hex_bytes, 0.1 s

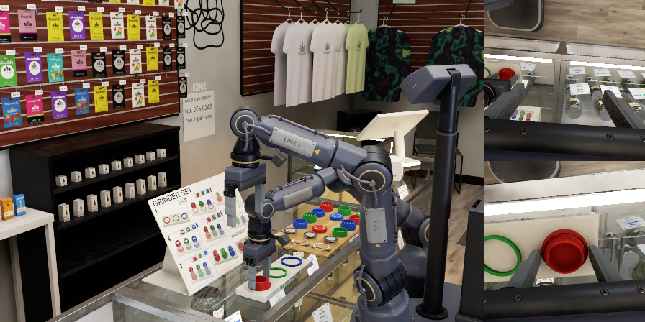R 48 707 1478, 0 100 0, -55 0 -84, 68. L 8 424 1239, 0 100 0, -55 0 -83, 110. Base. Camera 748, 0 23 97, 100 0 0

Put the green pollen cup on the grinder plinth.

7FD8017E680080080061E800800800800800800000800800800
